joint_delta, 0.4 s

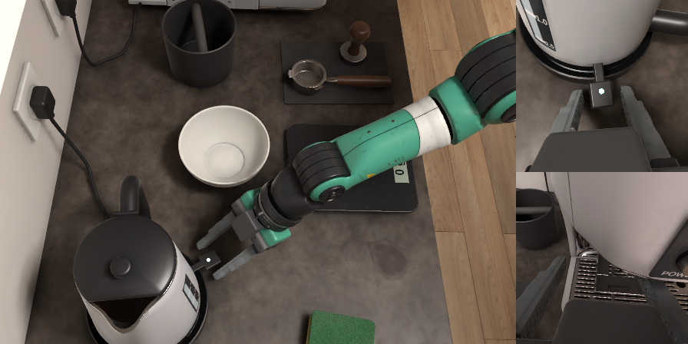R joints 0 -26 135 0 -52 0, 336 -200 202, 84 0 -54, 0 -100 0, 80. L joints 19 32 38 -2 -31 16, 517 385 32, 58 23 -78, 51 -85 14, 42. Torso joints 567. Camera 488 640 815, -5 -46 -89, -100 0 5

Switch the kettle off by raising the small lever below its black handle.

R500500500500500501500 L500500500500500500458
